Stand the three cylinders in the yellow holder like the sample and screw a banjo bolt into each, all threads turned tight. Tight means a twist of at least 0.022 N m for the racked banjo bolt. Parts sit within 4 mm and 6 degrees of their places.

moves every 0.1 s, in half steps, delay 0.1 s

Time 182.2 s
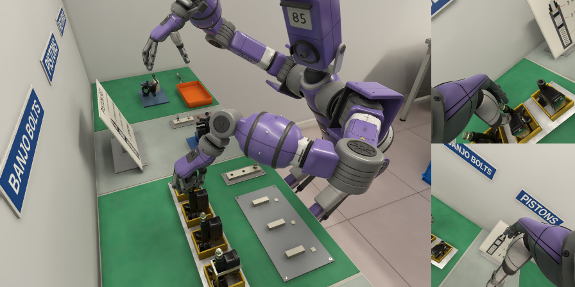C537 R459583462500600500406500465096t515488623i521606624m504606625r487607622e500581527 L477645390501600500593499537022t515471624i524435626m506435625r490460565e568607363

L496498500500376500500
L498500500498378500500e416480571
L498502502498378498500e419456587
L500502502500380496500e426440600
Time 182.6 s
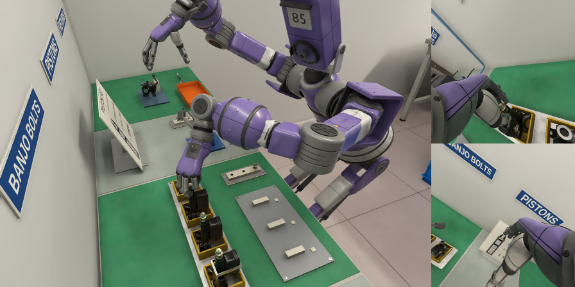C537 R459584461500600500406500465096t515488623i521606624m504606625r487607622e500581527 L476646390499600501529499596022t515471624i524435626m506435625r490460566e552603374

L500498500500382498500e435446608
L498496498498392500500
L498496498498402500500e443510593
L500502500500432498500e460514574
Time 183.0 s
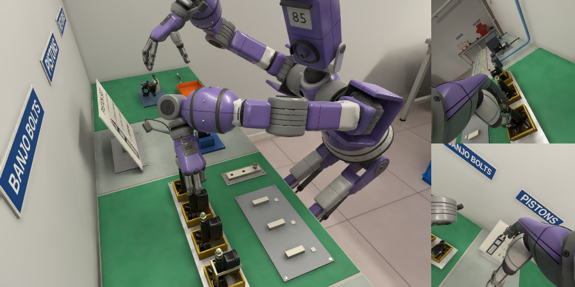C537 R459583462500600500406500465096t515488623i521606624m504606625r487607622e500581528 L476645390499600500456499590022t515471624i524435626m506435625r490460566e538594395

L498496502500470500500
hold
hold
L500500498
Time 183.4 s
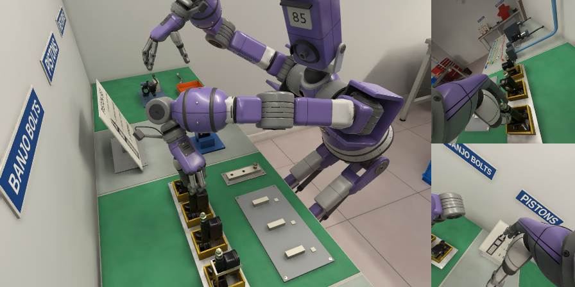C537 R459583462500600500406500465096t515488623i521606624m504606625r487607622e500581528 L476645390500600501431500572022t515471624i524435626m506435625r490460566e533596405

hold
Lt500497500i500504500m500504500
L500500500500502500500t500496500i500506500m500505500
L500500500500504500500t500496500i500506500m500506500
L500500500500506500500t500496500i500506500m500506500
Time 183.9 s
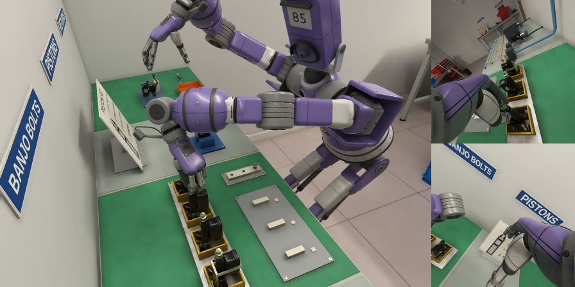C537 R459583462500600500406500465096t515488623i521606624m504606625r487607622e500581528 L476645390500600501432500573015t515469624i524439626m506439626r490460566e533596405

L500500500500506500500t500496500i500502499m500506499
L498500502500506500500t500496500m500506499
L498500502500516502500t499500500i499502499m500501499
L500500500500550502500t500495498i499505499m500503498e531462461
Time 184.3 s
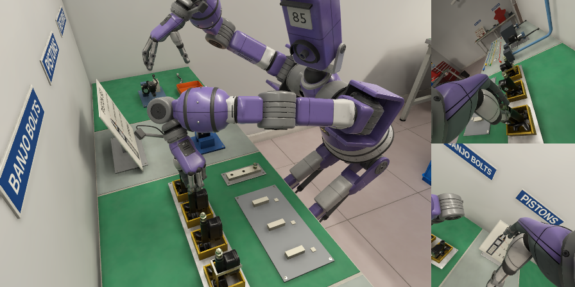C537 R459583462500600500406500465096t515488623i521606624m504606625r487607622e500581528 L476645390500600500436500577009t515466625i524442625m506443626r490460566e533595404

L502502500500584500500t501490496i498508498m499506497r500500497
L502500500500602500500t501486495i498509497m499507497
L502500502502614500500r500500497
L502502502502618500500r500500497e576506405
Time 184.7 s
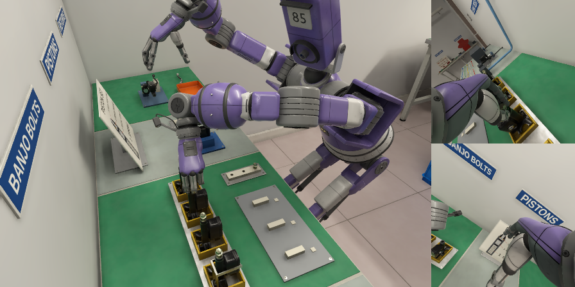C537 R459583462500600500406500465096t515488623i521606624m504606625r487607622e500581528 L476645390500600500494500600006t515464624i524443625m506445625r490460563e543587392

L502502502500618500500
L504500500500620502500r500500497
L504500502502618500500
L504502500502616500500r500499497
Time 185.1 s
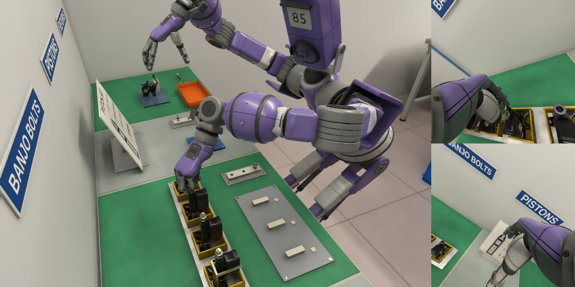C537 R459583462500600500406500465096t515488623i521606624m504606625r487607622e500581527 L476645390500600500573500569005t515464624i524443625m505445625r490460560e559590373

L502502498502606500500e553536458
L500502496502600500500
L500502498500596500500m500504498r500499498
L500502498500594502500
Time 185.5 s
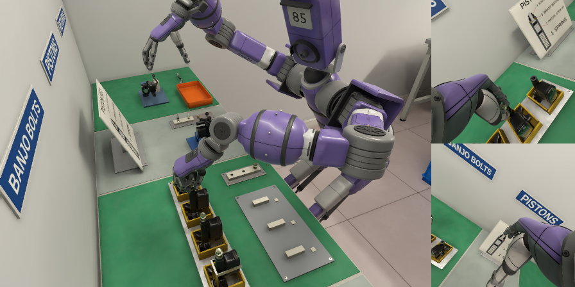C537 R459583462500600500406500465096t515488623i521606624m504606625r487607622e500580528 L477645390501600500600499498005t515464624i524443625m505445624r490459557e571597364

Re500502500 L500500498500596500500e472568498
L498500496500602500500e445582515
L500502498502588500500
L500502500502546502500
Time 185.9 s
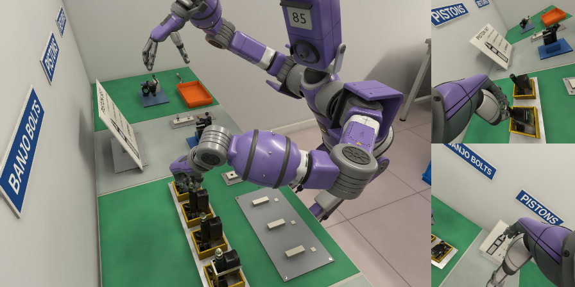C537 R459584462500600500406500465096t515488623i521606624m504606625r487607622e500581528 L477645389500600500574500433005t515464623i524443625m505445624r490458556e566611363

hold
Lt501490497i499507498m501503499r500499500
Lt501492498i499506498m501502499
hold
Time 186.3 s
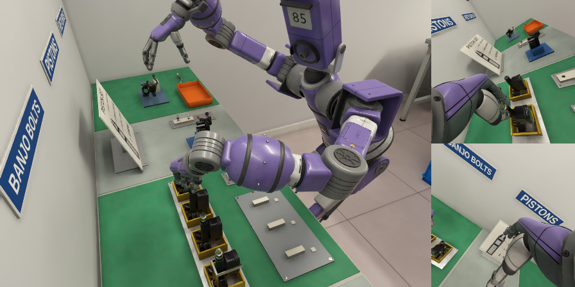C537 R459583462500600500406500465096t515488623i521606624m504606625r487607622e500581527 L477645389499600501566501425005t514464624i524443626m506445625r490457556e562613365

Lt501494498i499504498m500502499
L502500502500498498500t500498500i500501500m500501500
L500500500500496498500t500500499i500499500m499500500
L500502500500494500500t500501500i500498500m500499500
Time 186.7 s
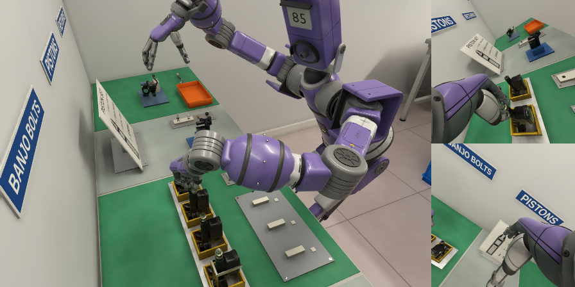C537 R459583462500600500406500465096t515488623i521606624m504606625r487607622e500581527 L477645389500600501567500426007t514466624i524443626m506444625r490457556e562613365

L500502500500484500500t500501500i500498500m500498500
L502500500500450500500t500502500i500497500m500497500
L502500502498418500500t500502500
L502500502500402500500m500498500
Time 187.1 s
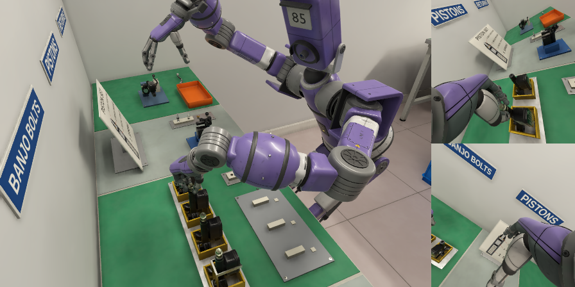C537 R459584462500600500406500465096t515488623i521606624m504606625r487607622e500581527 L477646389500600500584500445012t514467624i524440626m506441625r490457556e565613364

L498498504500398500500t501500500m500499499
L498498504500396500500t501499500
L498498502500392500500
L498500502500386502500t500499500m500501500
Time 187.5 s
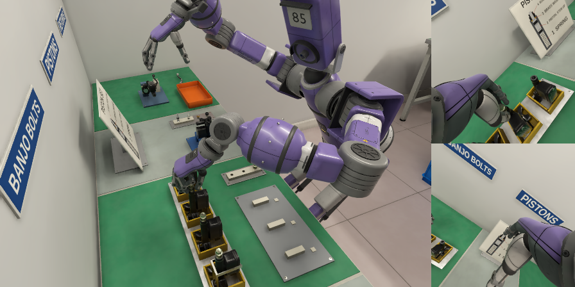C537 R459583462500600500406500465096t515488623i521606624m504606625r487607622e500581527 L477646390501600500598499518014t515468624i524439626m506439624r490457556e569608362

L498500502500382500500
L496500500500378500500m500502500
L496500500500380498500e416478571
L498502502500380496500e419454587
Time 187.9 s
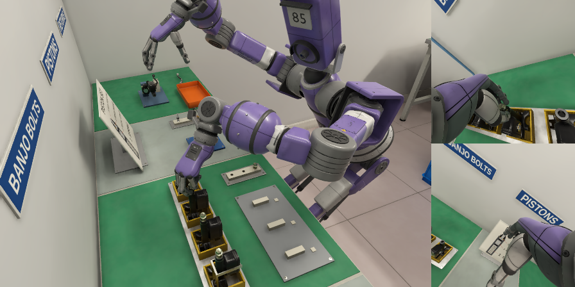C537 R459583462500600500406500465096t515488623i521606624m504606625r487607622e500581527 L476646390499600501551499586013t515467624i524439626m506440625r490457556e556604370

L500500504498376496500e424436605
L500498502498380498500e431448610
L498496500498390500500e438486599
L498498498500400500500e443512593
